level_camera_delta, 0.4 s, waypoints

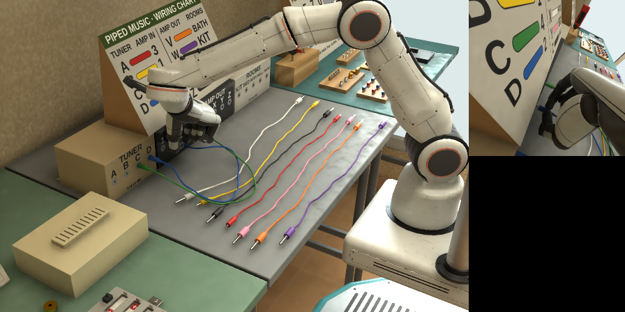R -131 755 1270, -19 98 12, 53 0 85, 0, tips 25 61 154, 26 86 156, 9 64 90, -14 61 79, -31 59 72. Base. Camera 800, 0 52 85, 100 0 0

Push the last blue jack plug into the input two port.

R494500504500500500500t503521487i503479489m500500500r500500499l500500500 B500500500
